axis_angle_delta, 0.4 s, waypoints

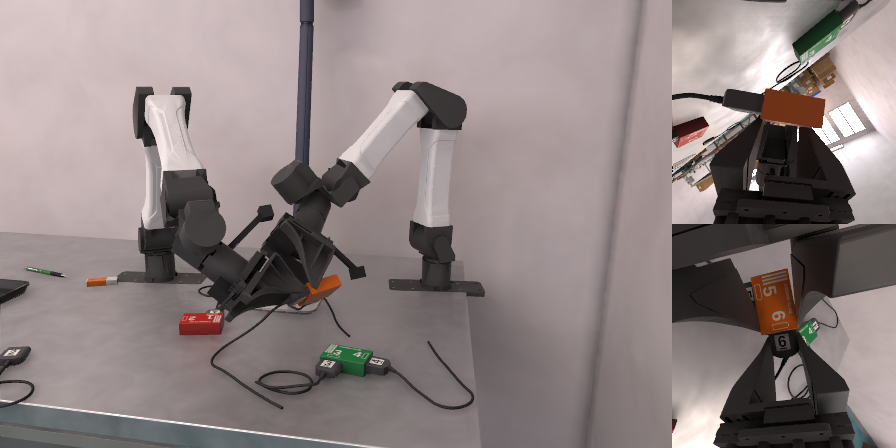R 358 37 89, -3 79 -62, 47 55 68, 34. L 335 56 86, 87 -18 -46, 47 56 68, 44. Camera 1211 153 411, -97 -6 -24, -6 100 1

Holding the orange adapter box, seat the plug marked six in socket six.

right position: 0.3 -0.1 -0.1; rotation: -0.47 -0.61 -0.64 0.7; gripper: 4.6
left position: -0.2 0.3 -0.3; rotation: 0.87 0.50 -0.03 1.2; gripper: 3.4
